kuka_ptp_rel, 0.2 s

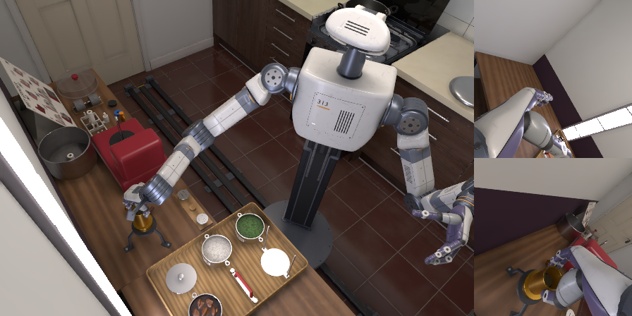R joints 41 39 -20 76 5 -114 92, 567 -519 196, 0 0 -100, -18 -98 0, 42, tips 15 16 124, 24 73 125, 7 73 125, -10 43 56, -22 42 51. L joints 11 27 38 134 71 -84 81, 464 307 461, 45 -88 -13, -86 -47 21, 96, tips 15 12 123, 21 -106 124, 4 -106 125, -13 -107 122, -28 -104 102. Torso joints 845. Base. Camera 1044 -8 1270, -60 -21 -77, -37 93 4

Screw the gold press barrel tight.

R: PTP_REL {A1 -0.25, A2 0.31, A3 -0.06, A4 0.38, A5 0.33, A6 0.68, A7 -0.82}
R: GRIP(43.0)
R: SET_thumb({thumb_x -1.0, thumb_y -20.1, thumb_z 3.0})
R: SET_index({index_x 1.1, index_y 11.2, index_z 1.1})
R: SET_middle({middle_x 0.8, middle_y 10.2, middle_z 2.1})
L: PTP_REL {A1 0.03, A2 0.00, A3 -0.08, A4 -0.06, A5 -0.06, A6 0.03, A7 -0.01}
